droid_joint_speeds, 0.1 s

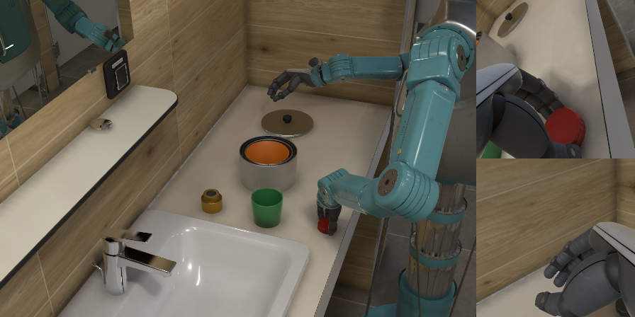R joints 26 18 -47 95 -14 -53 118, 557 -62 1058, 51 62 -59, 77 -64 0, 19, tips 15 30 124, 21 64 125, 4 64 125. L joints -20 62 -29 116 53 -28 -23, 234 261 910, 0 0 -100, -59 81 0, 44, tips 15 -18 124, 22 -76 126, 4 -77 125. Torso joints 502. Base. Camera -221 1474 1960, 43 -72 -55, -87 -50 -3

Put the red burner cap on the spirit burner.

[0.00, 0.00, 0.00, 0.00, 0.00, 0.00, 0.00, 0.80, 0.000, 0.000, 0.000, 0.000, 0.000, 0.000, 0.000, 0.000, 0.000, -0.19, 0.27, 0.28, 0.42, -0.08, -0.13, 0.36, 0.70, 0.000, 0.000, 0.000, 0.000, 0.000, 0.000, 0.000, 0.000, 0.000, 0.000, 0.000, 0.000, 0.00]
